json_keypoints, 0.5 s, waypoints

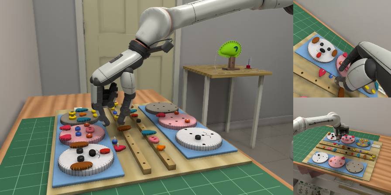R 794 -154 80, 0 0 -100, 100 -1 0, 8, tips 21 46 177, 23 87 179, 8 62 106, -14 57 94, -30 56 85. Base. Camera 909 497 321, -30 -92 -26, -95 31 1
{"arm": {"points": [794.0, -154.0, 200.1, 780.2, -153.7, 80.1, 807.9, -154.0, 80.1], "thumb": [21.3, 45.8, 176.9], "index": [22.8, 87.4, 178.5], "middle": [8.1, 62.1, 105.6], "ring": [-13.9, 56.7, 93.5], "little": [-30.2, 55.6, 84.8]}, "base": [0.0, 0.0, 0.000]}

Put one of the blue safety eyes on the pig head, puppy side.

{"arm": {"points": [794.4, -142.5, 182.5, 780.9, -142.3, 62.6, 807.2, -142.5, 62.5], "thumb": [21.3, 46.8, 176.9], "index": [22.7, 87.3, 178.5], "middle": [8.0, 62.3, 105.7], "little": [-30.0, 55.7, 84.8]}}
